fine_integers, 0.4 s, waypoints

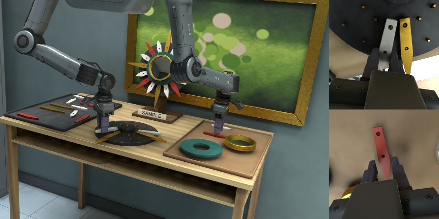R 344 -389 842, 0 0 -100, 100 0 0, 31. L 28 27 842, 0 0 -100, -50 -87 0, 23. Base. Camera -1137 -743 1358, 88 38 -28, 41 -91 9
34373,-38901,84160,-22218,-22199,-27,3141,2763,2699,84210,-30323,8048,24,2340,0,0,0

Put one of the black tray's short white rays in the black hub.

34398,-38925,81999,-22228,-22210,-43,1641,2715,2756,82975,-30333,8041,17,3342,-6,-4,0
